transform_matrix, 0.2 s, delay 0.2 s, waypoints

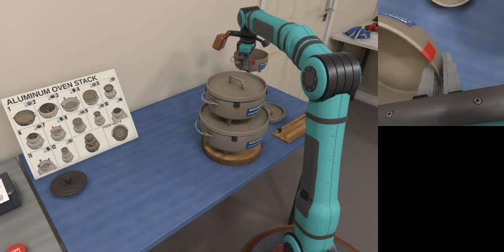R 493 -556 211, 0 -12 -99, -2 99 -12, 8. Camera 154 708 762, 37 -74 -57, -90 -44 -1
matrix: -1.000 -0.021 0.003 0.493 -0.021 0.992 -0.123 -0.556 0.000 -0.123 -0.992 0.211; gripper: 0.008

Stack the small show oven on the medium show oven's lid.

matrix: -0.999 -0.040 0.000 0.464 -0.040 0.992 -0.123 -0.452 0.005 -0.123 -0.992 0.299; gripper: 0.000
